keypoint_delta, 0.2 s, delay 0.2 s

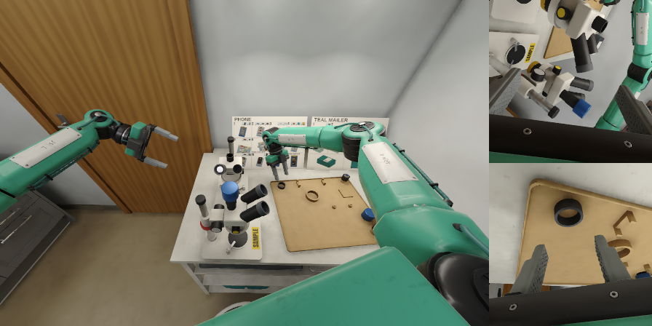R 190 609 567, 29 86 -41, 83 -1 56, 55. L -269 365 449, 86 50 -3, 49 -83 25, 110. Base. Camera 691, 0 68 73, 100 0 0

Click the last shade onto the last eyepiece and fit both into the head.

R503518498501501500501501500 L500500499501499500501499500 B500500500
